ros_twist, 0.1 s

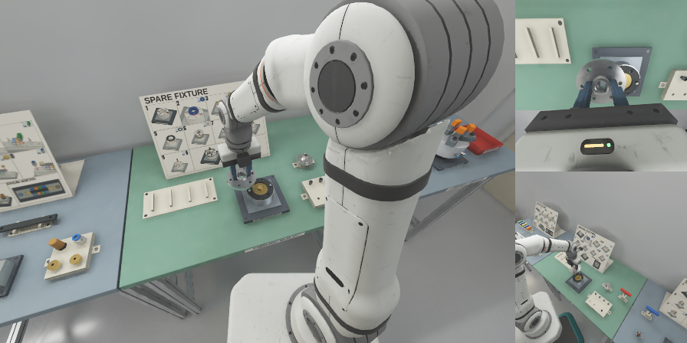R 428 199 980, -1 1 -100, 36 -93 -1, 35. Camera 1 150 1489, 65 0 -76, 0 -100 0

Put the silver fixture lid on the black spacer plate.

twist: {linear: {x: -0.022, y: -0.163, z: -0.036}, angular: {x: 0.03, y: 0.00, z: -0.19}}
gripper: {position: 0.025}
